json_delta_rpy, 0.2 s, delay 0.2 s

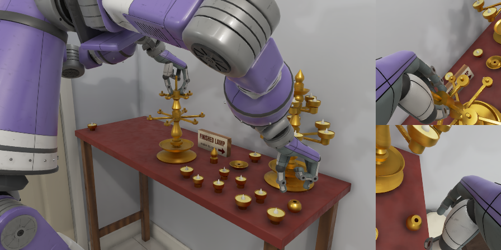R 294 -530 85, 2 -1 -100, 69 -72 2, 28, tips 15 17 124, 15 77 125, 7 44 74, -10 41 66. L 470 -82 244, 2 0 -100, -81 59 -1, 20, tips 15 -29 124, 25 -63 126, 5 -64 125, -10 -43 56. Base. Camera -406 -649 431, 82 49 -29, 51 -86 1

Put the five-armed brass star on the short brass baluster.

{"right": {"grip": 0.67, "thumb": {"thumb_x": 0.0, "thumb_y": -18.7, "thumb_z": -0.8}, "index": {"index_x": 4.1, "index_y": 18.3, "index_z": -1.5}, "middle": {"middle_x": -1.2, "middle_y": 30.8, "middle_z": 40.2}}, "left": {"grip": 0.05}}
